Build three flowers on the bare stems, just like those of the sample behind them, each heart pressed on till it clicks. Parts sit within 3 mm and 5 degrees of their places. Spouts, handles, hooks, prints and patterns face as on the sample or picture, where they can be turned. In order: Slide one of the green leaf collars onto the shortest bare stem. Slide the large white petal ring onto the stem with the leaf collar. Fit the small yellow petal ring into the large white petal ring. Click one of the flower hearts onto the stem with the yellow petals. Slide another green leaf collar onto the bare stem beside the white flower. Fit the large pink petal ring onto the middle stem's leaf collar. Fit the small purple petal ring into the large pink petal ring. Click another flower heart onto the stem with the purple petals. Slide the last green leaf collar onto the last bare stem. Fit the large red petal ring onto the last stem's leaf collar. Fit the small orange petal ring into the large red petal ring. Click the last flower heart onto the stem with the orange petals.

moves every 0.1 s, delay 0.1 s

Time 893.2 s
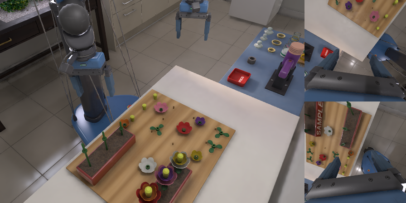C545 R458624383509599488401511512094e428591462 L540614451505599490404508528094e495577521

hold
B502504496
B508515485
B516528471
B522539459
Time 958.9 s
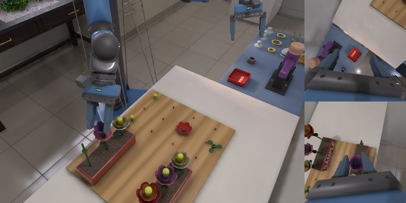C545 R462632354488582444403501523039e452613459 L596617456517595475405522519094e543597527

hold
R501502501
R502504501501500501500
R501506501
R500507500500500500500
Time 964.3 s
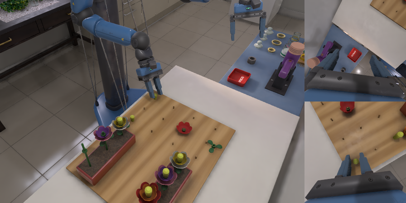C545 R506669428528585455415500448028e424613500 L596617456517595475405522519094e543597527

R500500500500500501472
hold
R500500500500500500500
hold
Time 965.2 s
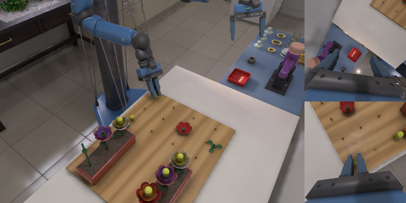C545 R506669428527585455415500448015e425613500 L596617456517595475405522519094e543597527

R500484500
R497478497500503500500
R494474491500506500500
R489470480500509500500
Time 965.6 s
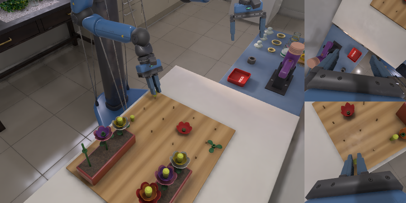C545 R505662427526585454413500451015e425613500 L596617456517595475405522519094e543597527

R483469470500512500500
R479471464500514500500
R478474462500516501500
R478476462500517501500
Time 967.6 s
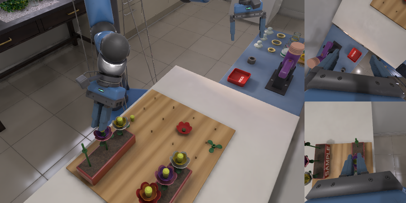C545 R462631355475585454412500548015e455611454 L596617456517595475405522519094e543597527

hold
hold
hold
hold
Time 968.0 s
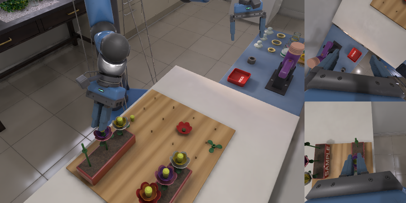C545 R462631355475585454412500548015e455611454 L596617456517595475405522519094e543597527

hold
R500501501
R500504501
R500506500
R500507500
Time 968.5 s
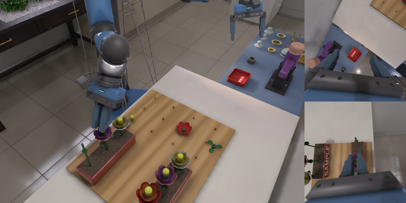C545 R462633355475585454412500548015e455611454 L596617456517595475405522519094e543597527

R500507500
R500507501
R500506501
R500505500
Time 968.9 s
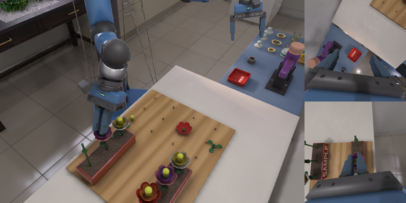C545 R462636356475585453412500548015e455611455 L596617456517595475405523519094e543597527

R500506500
R500507500
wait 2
R500505500
R500502500
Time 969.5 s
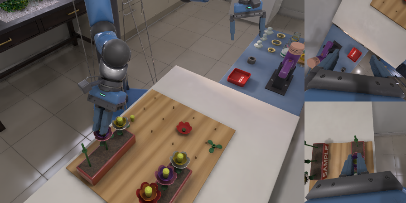C545 R462636356475585453412500548015e455611455 L595617456517595475405523519094e543597527

hold
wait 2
R500500500500500500500
hold
hold
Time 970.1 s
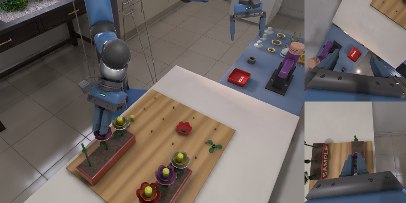C545 R462636356475585453412500548015e455611455 L596617456517595475405523519094e543597527

hold
R500500500500500500510
R500500500500500500507
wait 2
R500499500
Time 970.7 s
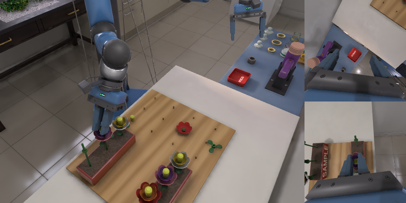C545 R463636355475585454412500548022e455611455 L596617456517595475405522519094e543597527

R500492500
R501485500500499500504
R515487502499496500500
R533495504499493500500
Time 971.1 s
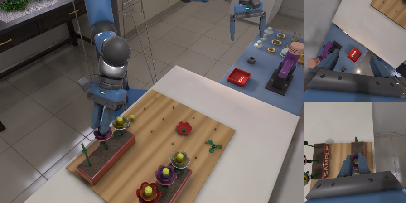C545 R463632356475585453411500546022e456611454 L596617456517595475405523519094e543597527

R544503504499490500500
R548509504499489501500
R548513505499487501500
R548514505499486500500
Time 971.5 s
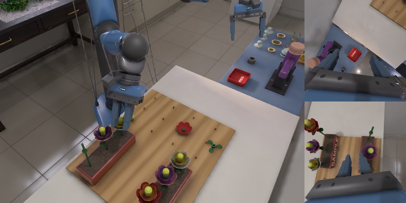C545 R483634357482584448405499532026e461611456 L596617456517595475405522519094e543597527

R547515506499485499500
R547515505498484500500
R548516505498484500500
R548517506498484499500
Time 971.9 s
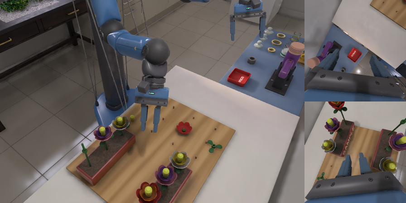C545 R504641359494582444400499509026e465610457 L595617456517595475405523519094e543597527

R547518506498483499500
R547517506498483499500
R547517506499484499500
R546518505499485500500
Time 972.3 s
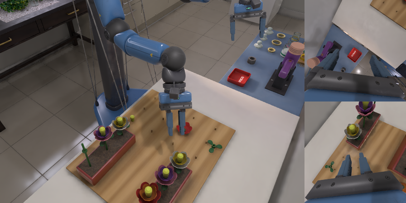C545 R526649362509581442401500484026e470609457 L596617456517595475405523519094e543597527

R545519505498486499500
R546520506498486499500
R544521505499487499500
R540521505499489499500
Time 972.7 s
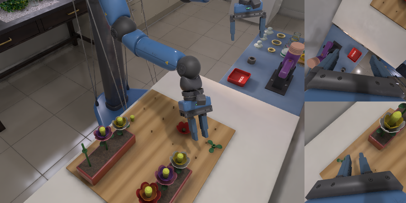C545 R546658364522580443407499463026e478605453 L596617456517595475405523519094e543597527

R530519504499492499500
R518515502500495499500
R508509501
R502503500500499500500
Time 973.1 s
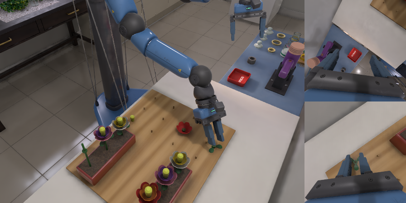C545 R558666365528579445411500454026e484600450 L596617456517595475405522519094e543597527

R499500500
hold
hold
hold
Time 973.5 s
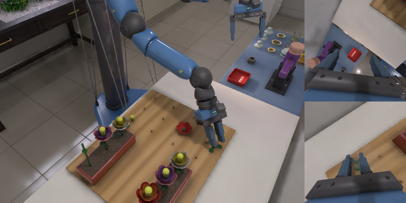C545 R558666365528579446412500453026e484600450 L596617456517595475405522519094e543597527

hold
R499504501
R499508502
R500510501500500499500
R500509500
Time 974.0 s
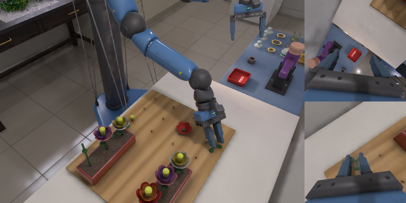C545 R558669366529579446412500453026e484600450 L596617456517595475405522519094e543597527

R500508500
R500505500
R500502500
hold
